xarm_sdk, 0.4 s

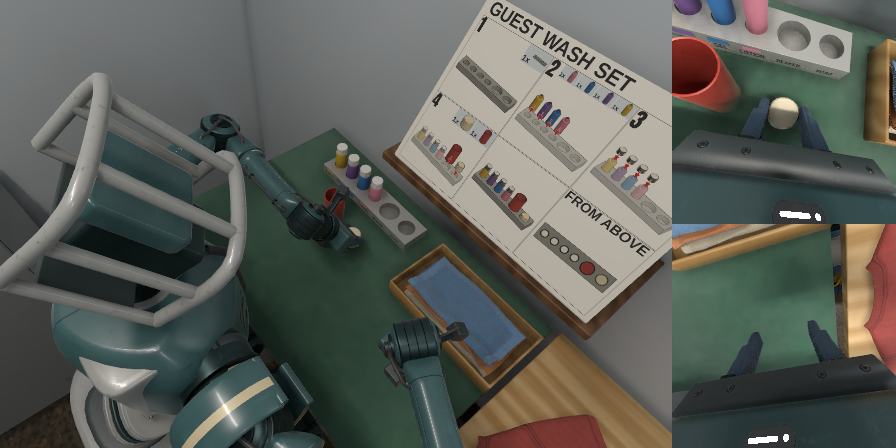R 328 -274 122, 17 0 -99, 0 -100 0, 64. L 479 65 40, 65 0 -76, 0 -100 0, 41. Base. Camera 41 -383 939, 38 45 -81, 79 -61 4
right.set_servo_cartesian([328.0, -274.4, 121.5, -179.8, -9.6, 0.0])
right.set_gripper_position(497)
left.set_servo_cartesian([478.5, 65.0, 39.8, 179.7, -40.4, 0.1])
left.set_gripper_position(317)
base.move(0.0, 0.0, 0.0)

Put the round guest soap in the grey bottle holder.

right.set_servo_cartesian([328.0, -274.5, 121.5, -179.8, -9.7, 0.0])
left.set_servo_cartesian([486.0, 56.4, 61.7, 179.7, -40.4, 0.1])
left.set_gripper_position(283)
base.move(0.0, 0.1, 0.0)
